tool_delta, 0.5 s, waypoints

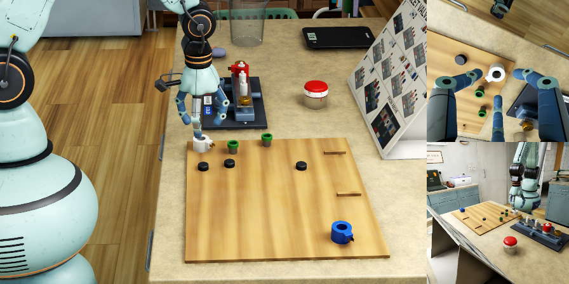R -42 763 1406, 0 100 0, 14 0 99, 62, tips 0 -39 147, 34 20 147, -33 20 147. Base. Camera 1697, -1 50 87, 100 2 0

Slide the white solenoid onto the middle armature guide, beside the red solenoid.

R500498518500500500489t500506500i495497500m504497500 B500500500
